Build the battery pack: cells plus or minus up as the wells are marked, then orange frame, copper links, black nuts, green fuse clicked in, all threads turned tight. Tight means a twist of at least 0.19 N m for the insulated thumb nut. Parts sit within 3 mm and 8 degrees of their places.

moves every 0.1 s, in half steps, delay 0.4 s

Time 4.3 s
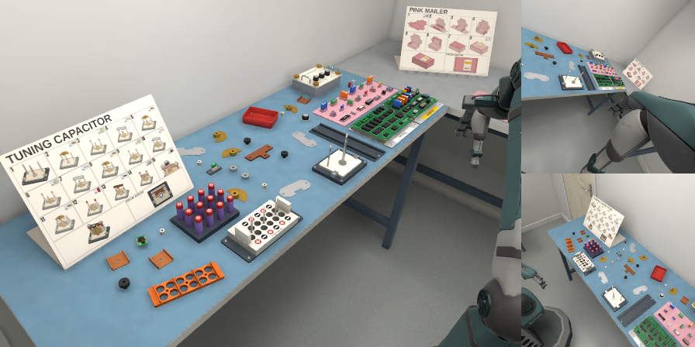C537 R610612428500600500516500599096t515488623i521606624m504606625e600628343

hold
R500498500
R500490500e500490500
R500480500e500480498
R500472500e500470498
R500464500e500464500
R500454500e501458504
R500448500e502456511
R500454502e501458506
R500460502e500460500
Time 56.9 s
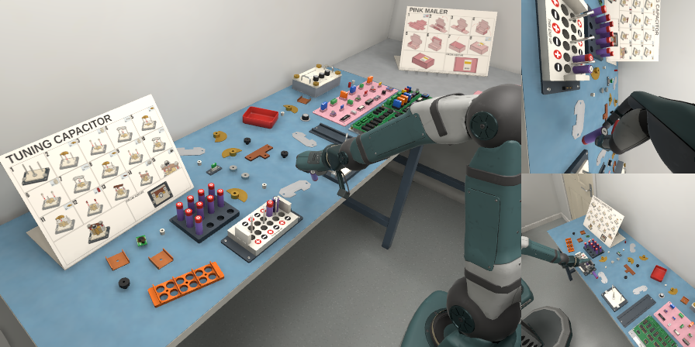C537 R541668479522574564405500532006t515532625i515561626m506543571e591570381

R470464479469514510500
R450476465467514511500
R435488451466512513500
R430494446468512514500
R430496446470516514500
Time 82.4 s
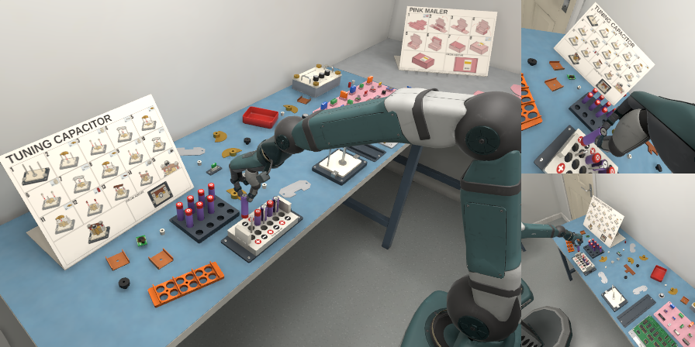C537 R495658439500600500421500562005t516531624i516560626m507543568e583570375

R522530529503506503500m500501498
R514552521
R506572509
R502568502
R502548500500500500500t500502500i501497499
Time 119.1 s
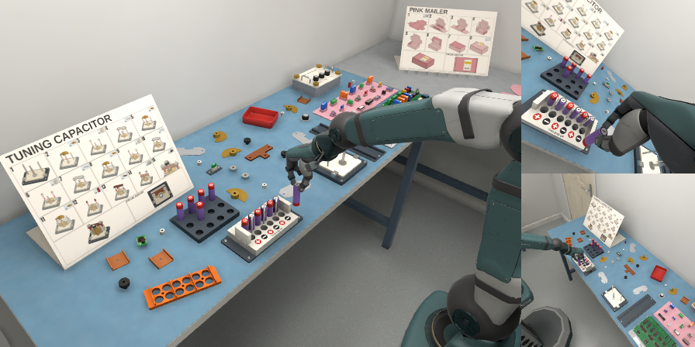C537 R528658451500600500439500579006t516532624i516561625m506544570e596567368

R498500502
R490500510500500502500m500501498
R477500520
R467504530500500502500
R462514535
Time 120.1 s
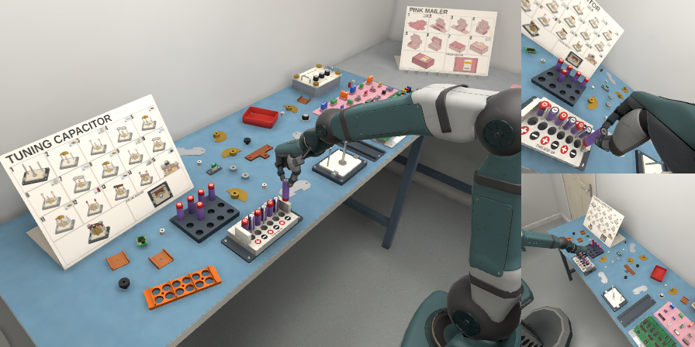C537 R520661458499600499439500579006t516532624i516560626m506545564e591568375

R502518500
R502506500
R502502500
hold
hold
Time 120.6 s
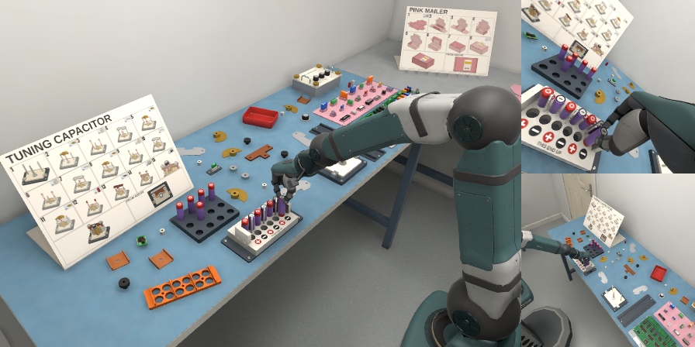C537 R519676459499600499439500579006t516532624i516560626m506545564e585571382

Rt501506498i501495498m500500499
Rt500502500i500498500
Rt500499500i500501500m500500501
Rt500497500i500503500m500500501
Rt500496500i500505500
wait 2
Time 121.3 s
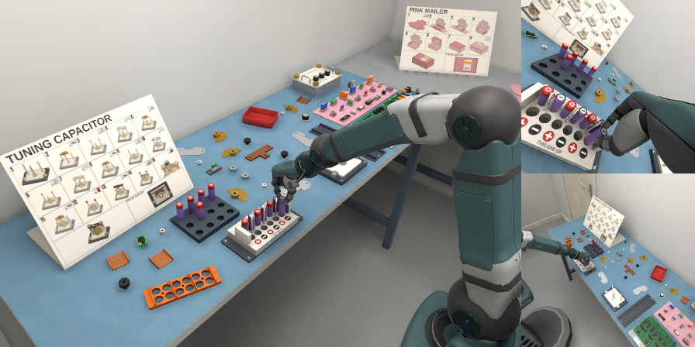C537 R520676459499600500439500579006t516532624i516561625m506545563e585572383

Ri499503500
R500500500
R496490499
R490478500500498500500i500502500
R468472497502492500500i500501500m500499505
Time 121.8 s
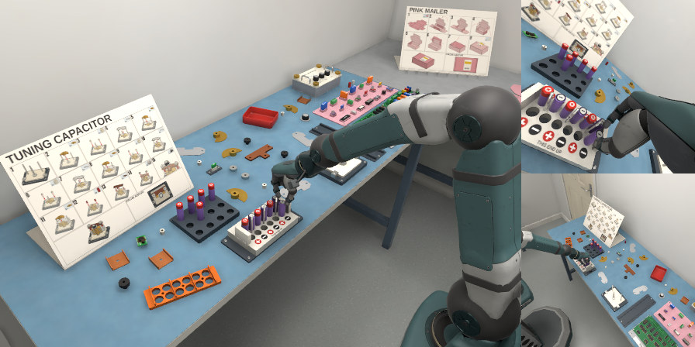C537 R520676459499600500439500579013t515527624i516565626m506545564e585572383

R442474496502486498500i500499500m500500504
R414484492501480496500i500499500m500500504
R393494491503476497500m500500502
R386500490505476497500m500500502
R384500487505476497500m500500502
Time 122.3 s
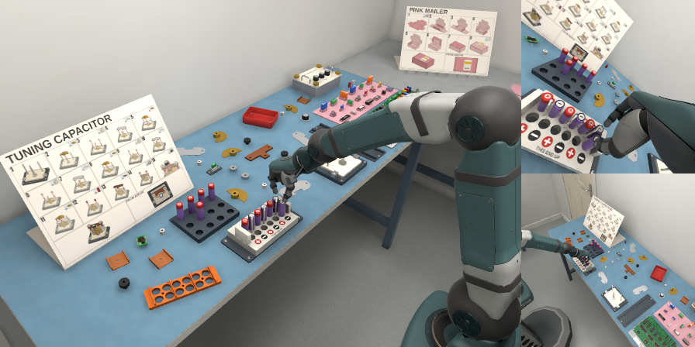C537 R517672459499600500437499578014t515527624i515568625m506544565e585571382

R384500485504478499500m500500502
R386502486504478499500m500500502
R398510488504482499500m500500502
R414522490504484499500m500500502
R444536492502490500500m500500502
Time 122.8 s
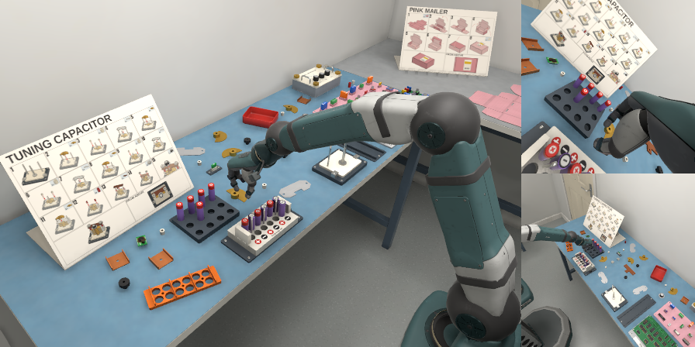C537 R490670457503600503422500563014t515527624i515567625m507544570e571577388

R470546496502496500500
R488538497m500500502
R498522498
R500508498
R500502500500500500500
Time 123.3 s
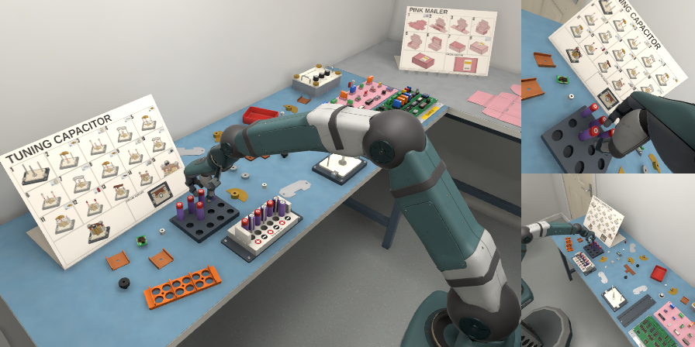C537 R466675455504600506413501550014t515527624i515567625m507544573e557588393

hold
hold
Rt500505500i500495500
hold
Rt500505500i501495500
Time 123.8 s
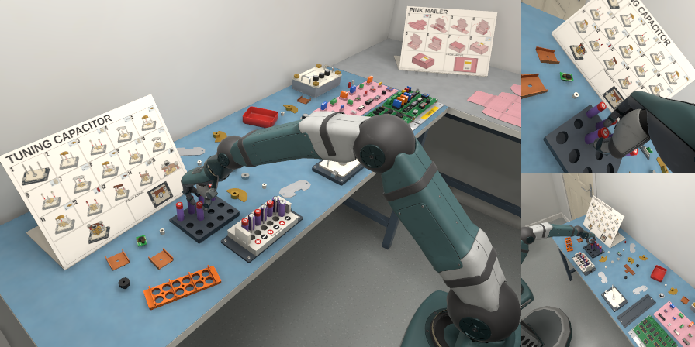C537 R464681455504600507413500549014t515527624i515567625m507544574e554591394

Rt500505500i501494500
Rt499500500i500496500
Rt500504499i500496499m500500499
Rt501508497i501493497m500500497
Rt501509497
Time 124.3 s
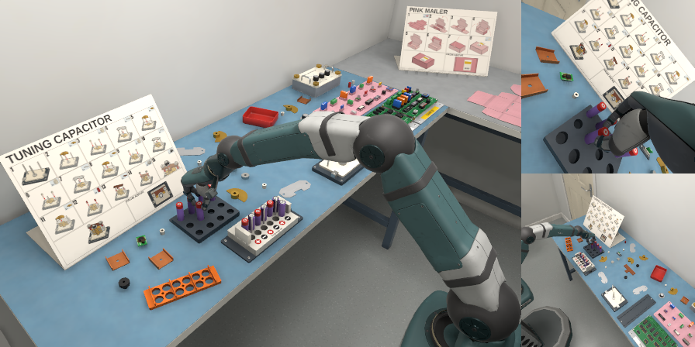C537 R464681455504600507413500549007t515531625i515563626m507544574e554591394

R500498500t501510497i501492497m500500497
R500486500m500500497
R500470500i501491498m500500497
R500444500m500500497
R502424498
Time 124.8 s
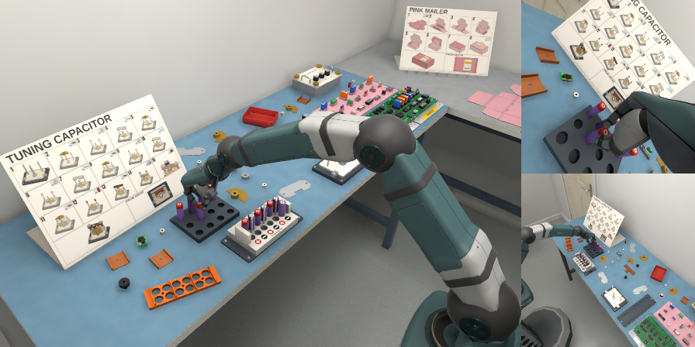C537 R464681455504600507413500549005t515532624i516561625m507544572e554591394

R515418499t501509498m500500497
R529428496500502500500
R555452493500506500500m500500497
R575474492500508500500
R592488489500508500500m500500497
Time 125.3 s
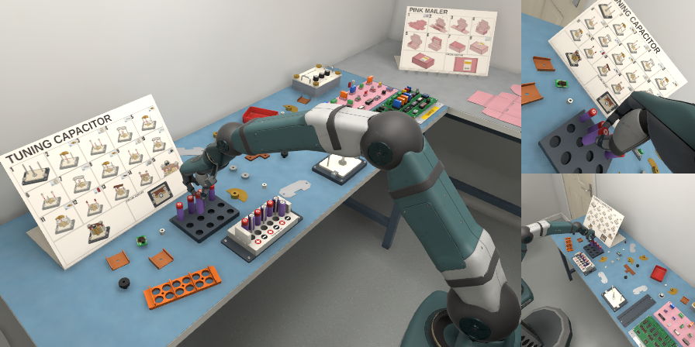C537 R464669455504600507413500549005t515532624i515561626m507544568e557587392

R601498489500510498500
R603500487498510498500
R603500489498512498500
R604500490500512500500
R604500490500512500500
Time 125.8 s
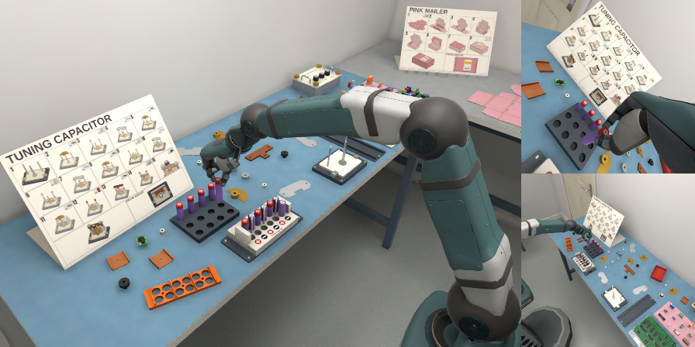C537 R480658452503600507416499554005t515532624i515561626m507544564e571577385

R598500490498512498500
R588500492498512498500
R566502496498510498500
R543502499500506500500
R520502502
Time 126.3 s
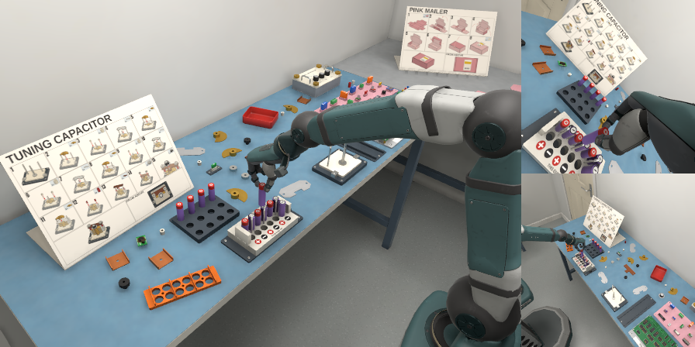C537 R508658448504600507422499563005t515532624i515561626m507544563e588569374

R508500502
R502500500498500498500
hold
hold
R490498510
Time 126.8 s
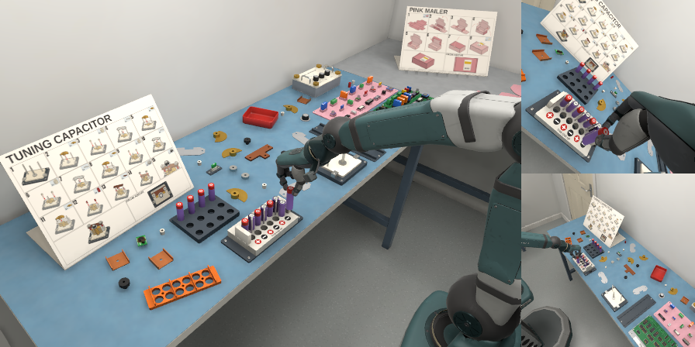C537 R523659447505600506427499568005t515532624i515561626m507544563e596567367

R477498522
R465504529
R462514533502498500500
R473542523
R485568511
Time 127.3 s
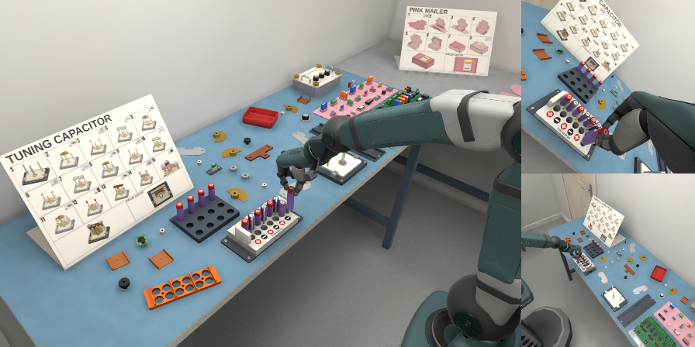C537 R523659447506600506427500568005t515532624i515561626m507544563e596567368

R495572503
R500558500
R502538498
R500518500
R500508500
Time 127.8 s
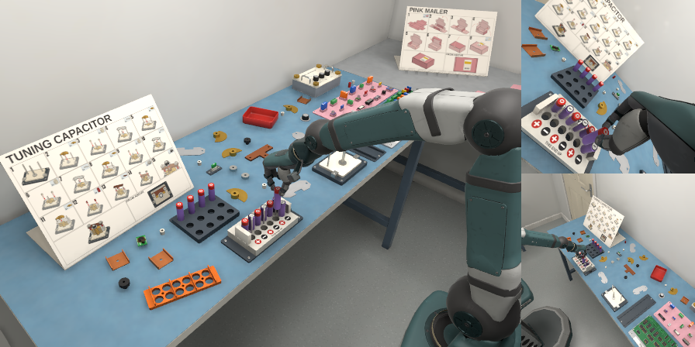C537 R515667454505600506426500567005t515532624i515561626m507544563e587570377

hold
hold
hold
Rt501506498i501493498m500501500
Rt500502499i500498499m500501500
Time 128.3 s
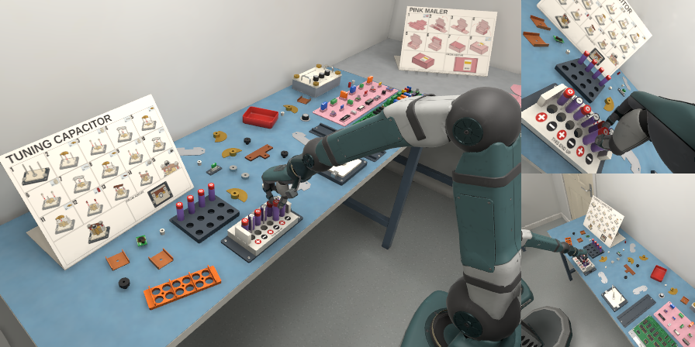C537 R515676454505600506426500567005t515532624i515561626m507544563e584571381

Rt500499500i500501500m500499500
Rt500497500i500503500m500499500
Rt500495500i499505500
Rt500495500i500507500m500501504
R500500500t500498500m500499504
Ri500505500m499499508
R500498500m499499507
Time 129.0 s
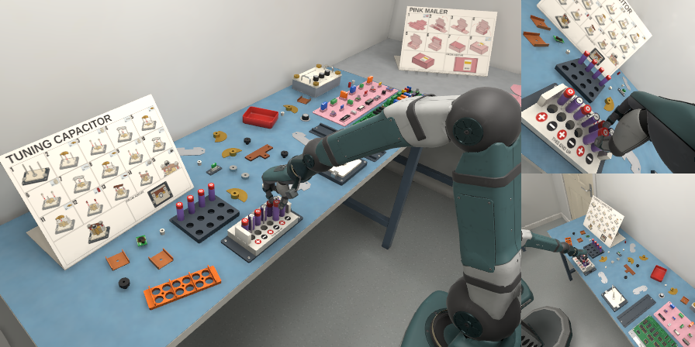C537 R515676454505600506426500567009t515529624i515562626m507544563e584571381

R498490502m499500506
R493480505500500500500i500498500m500500502
R475474511498500502500i500497500m500501502
R453474521
R429484534498498502500
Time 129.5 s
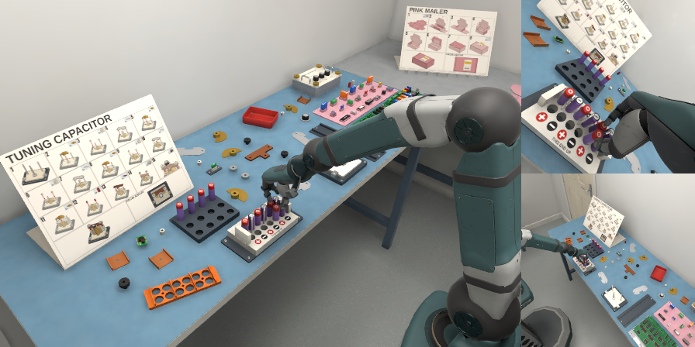C537 R515676454505600506426500567015t515527624i515570625m506543571e584571381

R413492543497498503500
R404498545497500503500
R404500545497500503500
R402500545497500503500
R405504543497502505500
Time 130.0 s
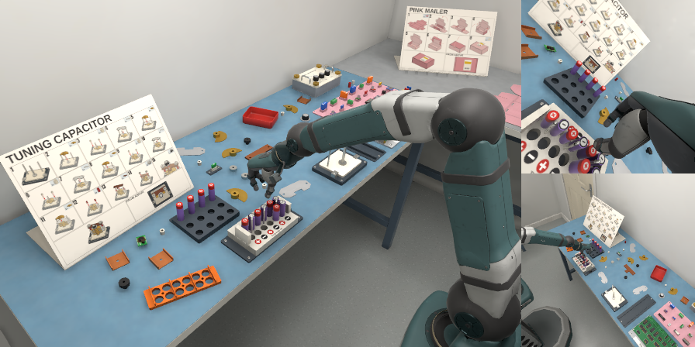C537 R503670460504600504426500567014t515527624i515567625m506544574e579573384

R418514538
R434524529499500504500
R457536517
R480544508
R493534503
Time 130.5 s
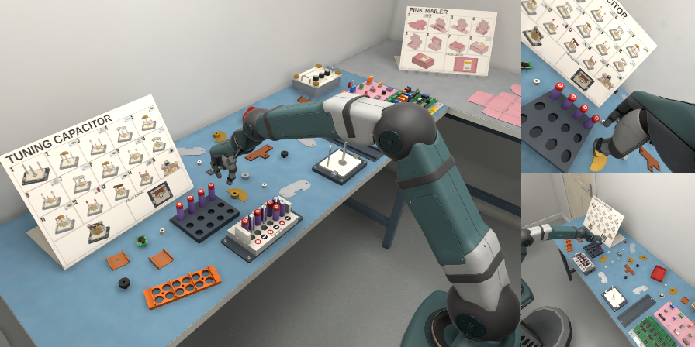C537 R478671472501600500426501567014t515527624i515567625m506544574e563586397

R500520502
R500508500
hold
hold
hold
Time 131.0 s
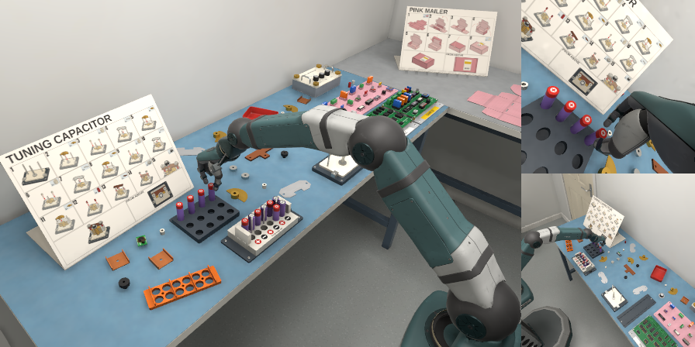C537 R470680476500600500426500567014t515527624i515567625m506544574e555596403

Rt500505500i500495500
hold
Ri500494500
Rt500504500i500494500
Rt500499500i500496500
Rt500504499i501496499m500500499
R500490500m500500497
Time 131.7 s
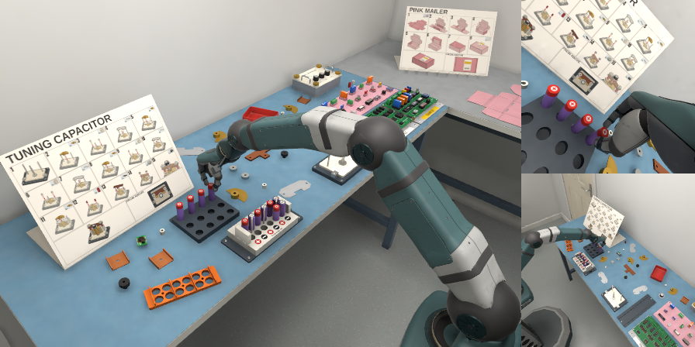C537 R470681476500600500426500567009t515530624i515564626m506544574e555597403

R500468500t501508499i501496499
R502440500m500500497
R504414501500502500500t500506499i500495499m500500497
R518418500498506502500
R545442499495514505500
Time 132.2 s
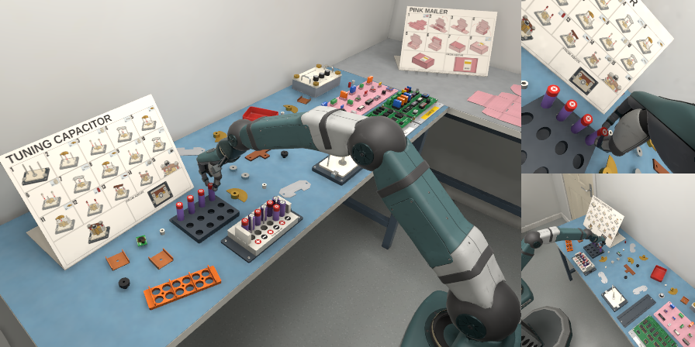C537 R470680476500600500426500567007t515530625i516561626m506544573e555596403

R571472501492524509500
R590492501490530510500
R598502501490532510500
R600506501492532510500
R600506503491534512500
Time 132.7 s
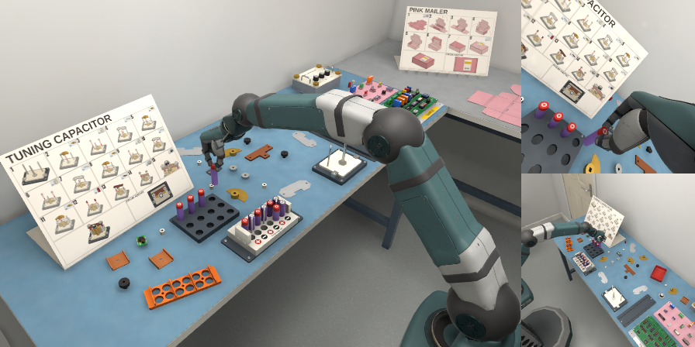C537 R474662476498600499430499571006t515532625i515561626m506544569e561589399

R598504503493534513500
R598504503493532513500
R600506501493532513500
R600506501495532513500
R598506501497532514500
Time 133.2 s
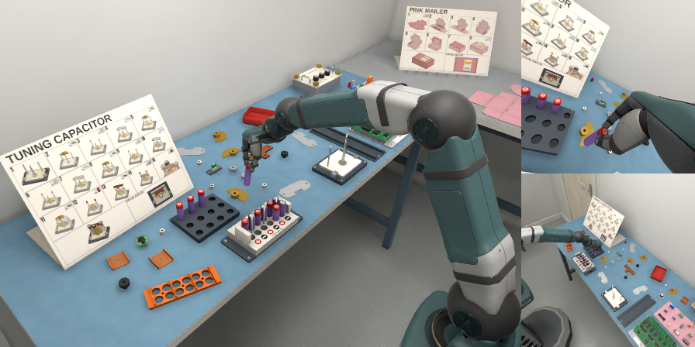C537 R499662475485599493454500589006t515532625i515561626m506544569e576577392

R585520502497528512500
R561544501498520508500
R535566501499510504500
R516580501498504500500
R511572506499496494500
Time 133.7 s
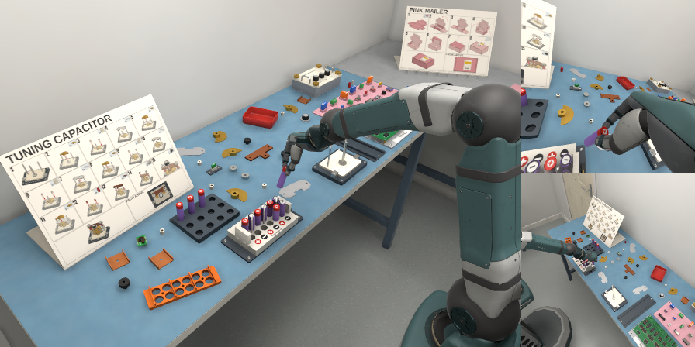C537 R525663475470595496484499599006t515532625i515561626m506544569e588571383

R516546512501490486500
R523524515504484480500
R525514516505478477500
R523514515505474475500
R521512515505474475500
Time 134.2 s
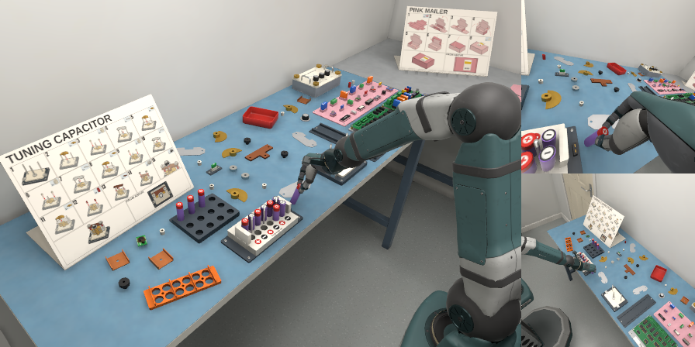C537 R534680475467595497493500600006t515532625i515561626m506544569e587573389

R520512512507472477500
R518516510509472477500t502505498m500500499
R516522512508476481500
R516530510507482485500
R515532507504486489500
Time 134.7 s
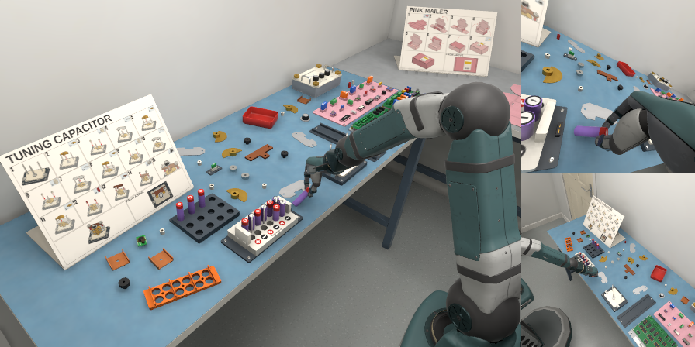C537 R540685479488599497472500596006t515532625i515561626m506544569e587575394

R511528506504492493500
R505516503t499505499
R504508501
hold
hold
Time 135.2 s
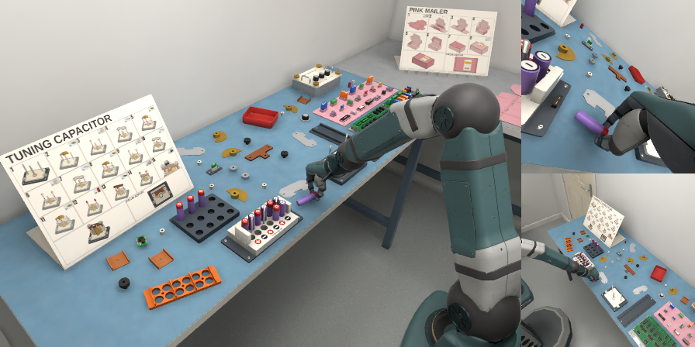C537 R545692482505600502453500588006t517532624i515561626m506544568e586578398

hold
Rt500502499i501497499
Rt500501500i500501500
Rt500498500i500502500
Rt500496500i499504500
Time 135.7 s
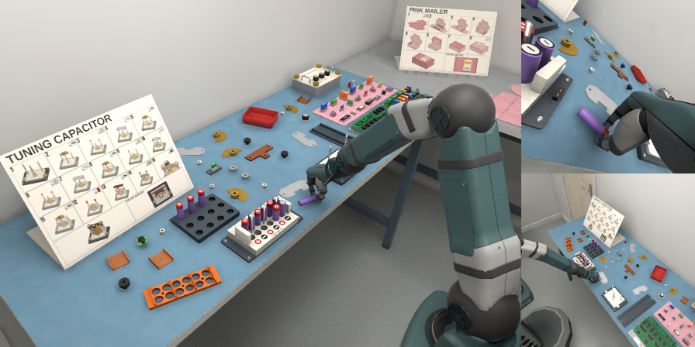C537 R546694482506600504452500588006t516532624i515561626m506544568e585579400

Rt500493500i499509500m500500502
Ri500508499
Rt500498500i500504499m500500502
Rm500500502
R493498496500498500500i500499500m500500502
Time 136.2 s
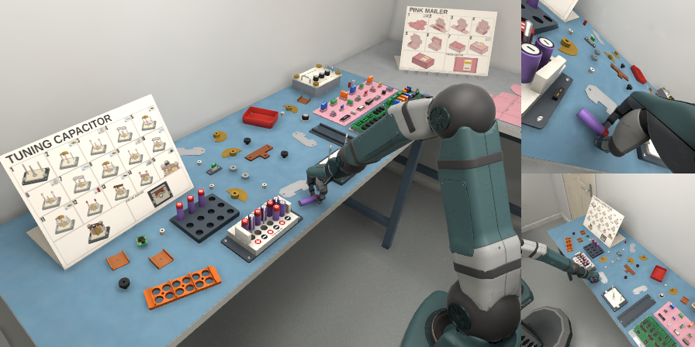C537 R546694482506600504452500588010t516529624i515563626m506544568e585579400

R480498490500496500500i500499500m500500502
R465498482497498503500m500500502
R452500475496502509500i500499500m500500502
R454502476496504509500
R469504483496504507500m500500501
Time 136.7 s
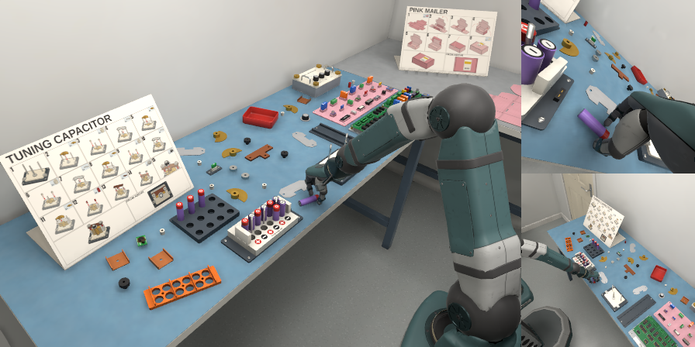C537 R545694482506600504451500587016t516525624i515569625m506544571e585579400

R484502490497504505500
hold
hold
hold
hold
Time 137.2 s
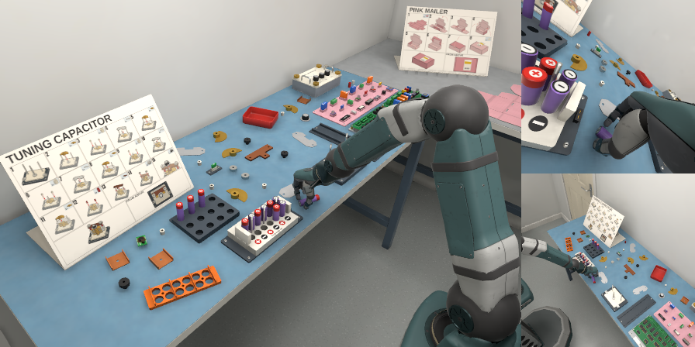C537 R535694477499600500453499588016t516525624i515568625m506544574e582579398

Rt500505500i500496500
hold
Ri500496500
Rt499504500i500495500
Rt499504500
Rt499504500i500495500
Rt500502499i500498499
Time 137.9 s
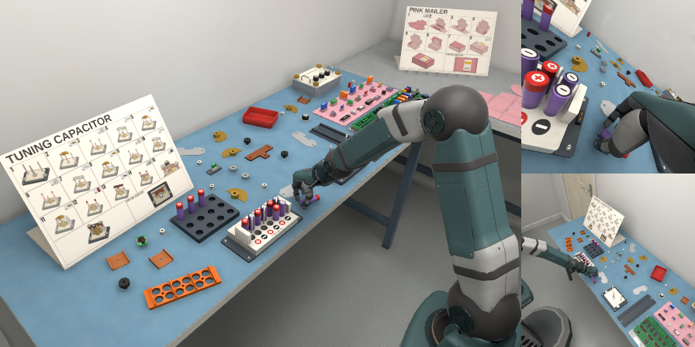C537 R535694476499600500454499589011t516529624i515566625m507544574e582579398

Ri500498499m500500499
R500496500502498498500m500500498
R502488500503494497500m500500497
R505476503504490493500
R509464504504484489500
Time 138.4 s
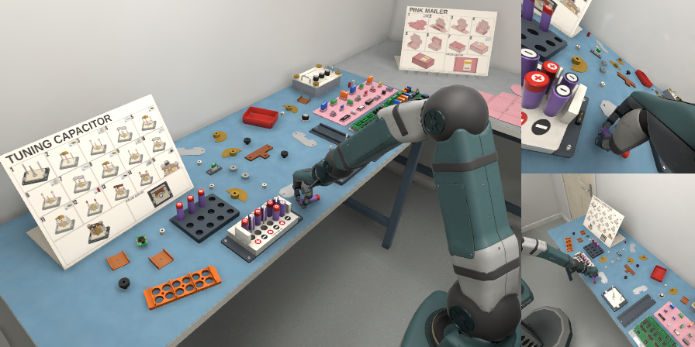C537 R535694476499600500454499589006t515532625i515562626m507544574e582579398

R513456507507480485500
R516454510512478484500
R519456508514476483500
R515456505514474483500
R509460504511478486500
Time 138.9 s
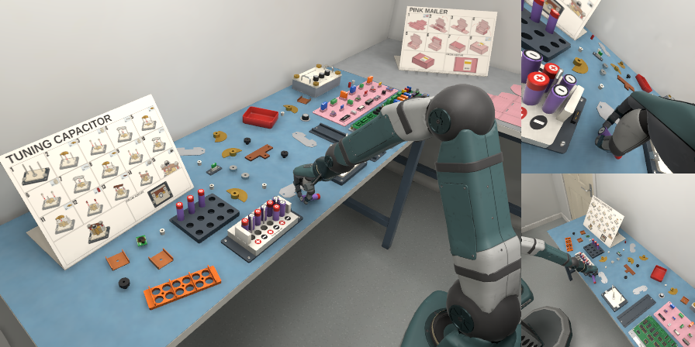C537 R536689477504600503447500585007t515531624i515562625m507544571e583577396

R506470501508484490500
R502482500506490493500
R500492500
hold
R500500500500500500500
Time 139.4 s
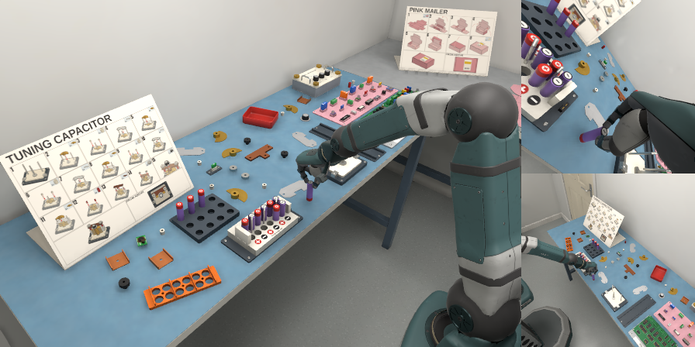C537 R540677479517597517430500571007t515531624i515562625m507544571e587573389

hold
R500492500502496498500
R500480498508488493500
R501470496512482490500
R499466496515480489500
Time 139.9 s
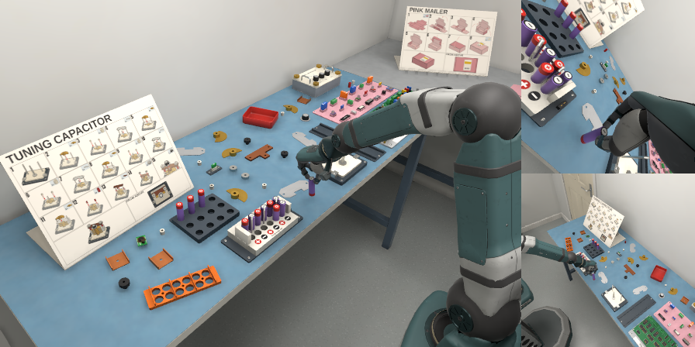C537 R541675479519596520426500568007t515531624i515562625m507544571e588572388

R497460495
R492454488497502503500
R484454472488512510500
R470462451481514512500
R458476430481514514500
